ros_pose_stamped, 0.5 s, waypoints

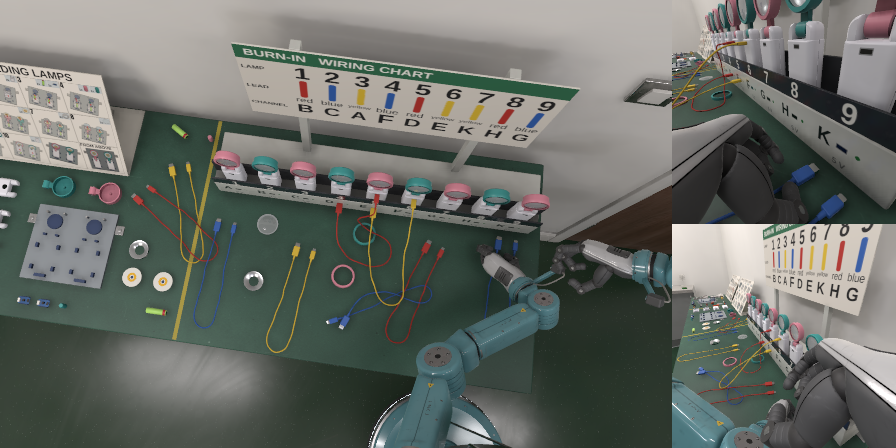R 520 -51 255, -43 50 -75, 74 67 2, 12, tips 18 28 106, 17 66 108, 6 44 74. L 612 16 15, 58 -16 -80, -26 -97 0, 16, tips 17 -25 106, 17 -69 108, 6 -43 75. Base. Camera 291 398 1357, 24 3 -97, 14 -99 1
right_pose: {position: {x: 0.5204, y: -0.0511, z: 0.2548}, orientation: {x: -0.374, y: -0.858, z: -0.151, w: 0.317}}
right_gripper: {position: 0.0121}
right_thumb: {thumb_x: 0.0176, thumb_y: 0.0277, thumb_z: 0.1062}
right_index: {index_x: 0.0174, index_y: 0.0657, index_z: 0.1078}
right_middle: {middle_x: 0.0058, middle_y: 0.0438, middle_z: 0.0741}
left_pose: {position: {x: 0.6121, y: 0.0165, z: 0.0150}, orientation: {x: 0.940, y: -0.125, z: 0.316, w: 0.042}}
left_gripper: {position: 0.0157}
left_thumb: {thumb_x: 0.0170, thumb_y: -0.0255, thumb_z: 0.1062}
left_index: {index_x: 0.0173, index_y: -0.0691, index_z: 0.1079}
left_middle: {middle_x: 0.0064, middle_y: -0.0433, middle_z: 0.0745}
base: {forward: 0.0000, left: 0.0000, turn_left: 0.000}

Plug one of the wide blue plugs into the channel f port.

right_pose: {position: {x: 0.5204, y: -0.0511, z: 0.2551}, orientation: {x: -0.374, y: -0.858, z: -0.151, w: 0.317}}
right_gripper: {position: 0.0122}
right_thumb: {thumb_x: 0.0171, thumb_y: 0.0271, thumb_z: 0.1068}
right_index: {index_x: 0.0172, index_y: 0.0653, index_z: 0.1077}
right_middle: {middle_x: 0.0057, middle_y: 0.0440, middle_z: 0.0744}
left_pose: {position: {x: 0.6284, y: 0.0123, z: -0.0086}, orientation: {x: 0.939, y: -0.132, z: 0.315, w: 0.045}}
left_gripper: {position: 0.0156}
left_thumb: {thumb_x: 0.0170, thumb_y: -0.0253, thumb_z: 0.1062}
left_index: {index_x: 0.0173, index_y: -0.0692, index_z: 0.1079}
left_middle: {middle_x: 0.0064, middle_y: -0.0434, middle_z: 0.0738}
base: {forward: -0.0001, left: 0.0001, turn_left: 0.000}
